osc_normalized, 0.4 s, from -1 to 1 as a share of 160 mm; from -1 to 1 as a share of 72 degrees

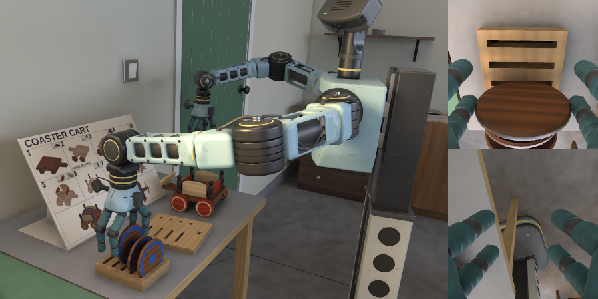R 561 -223 158, 1 -1 -100, -30 -95 0, 47, tips 19 -32 131, 19 32 131, -19 31 131, -19 -31 131. L 507 438 79, 1 0 -100, -17 -98 0, 86, tips 19 51 131, 19 -51 131, -19 -52 131, -19 52 131. Base. Camera 91 1117 533, 26 -92 -28, -96 -28 5

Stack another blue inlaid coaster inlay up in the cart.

[0.000, 0.000, 0.000, 0.000, 0.000, 0.000, 0.16, 0.000, 0.000, 0.000, 0.000, 0.000, 0.000, 0.000, 0.000, 0.000, 0.000, 0.000, 0.000, 0.136, -0.025, -0.041, -0.019, -0.109, 0.000, -0.55, 0.000, 0.000, 0.000, 0.000, 0.000, 0.000, 0.000, 0.000, 0.006, 0.000, -0.006, 0.002, 0.000, 0.000, 0.000]
